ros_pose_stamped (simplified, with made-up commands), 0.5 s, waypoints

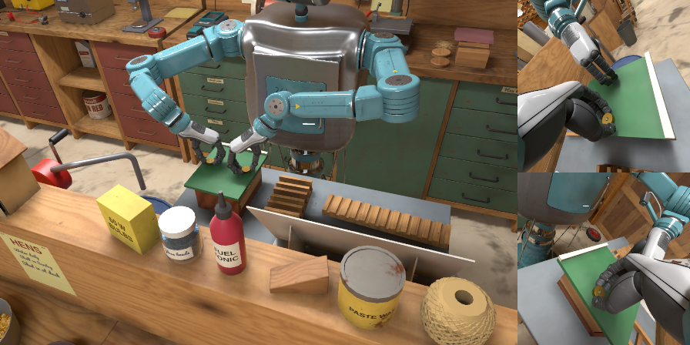R 436 -166 119, 0 0 -100, -29 96 0, 18, tips 14 30 124, 24 63 125, 6 63 125. L 438 -48 118, 0 1 -100, -52 85 1, 18, tips 15 -31 124, 24 -64 125, 6 -64 124. Base. Camera 1220 353 835, -69 -32 -64, -37 93 -6
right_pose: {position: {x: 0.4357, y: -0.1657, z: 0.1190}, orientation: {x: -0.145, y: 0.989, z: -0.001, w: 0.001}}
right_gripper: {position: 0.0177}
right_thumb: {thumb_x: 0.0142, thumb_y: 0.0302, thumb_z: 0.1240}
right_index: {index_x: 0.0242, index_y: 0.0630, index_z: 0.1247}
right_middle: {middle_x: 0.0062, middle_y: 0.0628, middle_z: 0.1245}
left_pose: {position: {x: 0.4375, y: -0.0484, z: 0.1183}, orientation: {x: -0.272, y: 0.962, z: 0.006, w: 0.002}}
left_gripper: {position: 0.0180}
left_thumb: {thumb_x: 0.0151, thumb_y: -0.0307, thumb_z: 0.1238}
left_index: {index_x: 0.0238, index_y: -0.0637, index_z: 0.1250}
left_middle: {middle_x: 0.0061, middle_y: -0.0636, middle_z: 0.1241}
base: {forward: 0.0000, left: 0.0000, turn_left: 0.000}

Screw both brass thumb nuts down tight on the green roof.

right_pose: {position: {x: 0.4357, y: -0.1655, z: 0.1191}, orientation: {x: 0.262, y: 0.965, z: 0.003, w: 0.001}}
right_gripper: {position: 0.0028}
right_thumb: {thumb_x: 0.0161, thumb_y: 0.0403, thumb_z: 0.1213}
right_index: {index_x: 0.0233, index_y: 0.0590, index_z: 0.1236}
right_middle: {middle_x: 0.0060, middle_y: 0.0586, middle_z: 0.1227}
left_pose: {position: {x: 0.4389, y: -0.0491, z: 0.1188}, orientation: {x: 0.135, y: 0.991, z: 0.005, w: 0.001}}
left_gripper: {position: 0.0030}
left_thumb: {thumb_x: 0.0158, thumb_y: -0.0406, thumb_z: 0.1213}
left_index: {index_x: 0.0230, index_y: -0.0599, index_z: 0.1240}
left_middle: {middle_x: 0.0061, middle_y: -0.0614, middle_z: 0.1237}
